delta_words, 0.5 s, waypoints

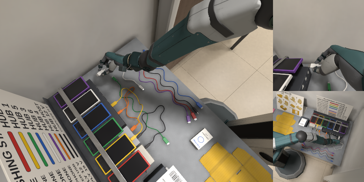R -184 579 285, -69 63 -36, -49 -4 87, 3, tips 14 35 125, 19 59 126, 7 45 62. Base. Camera 719, -5 95 31, 100 5 0

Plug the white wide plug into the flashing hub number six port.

R left 22 down 82 away 12 tipaway 4 ccw 3 tipright 6 close 3t503520493i501480492m500500500 B500500500
